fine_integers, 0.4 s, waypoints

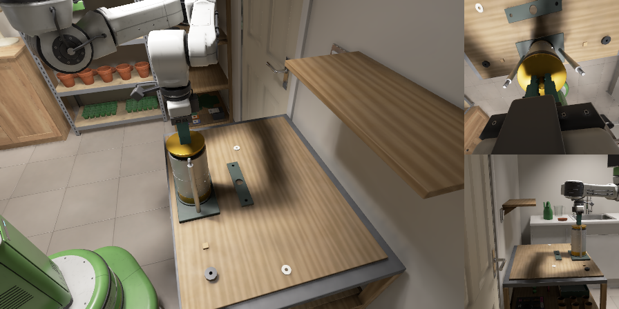R 466 -257 253, 0 0 -100, -49 -87 0, 15. Base. Camera 203 -724 658, 50 54 -67, 72 -69 -2
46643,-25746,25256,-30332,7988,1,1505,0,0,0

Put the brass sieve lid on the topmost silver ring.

46697,-25840,23593,-30338,7990,-5,0,3,3,1
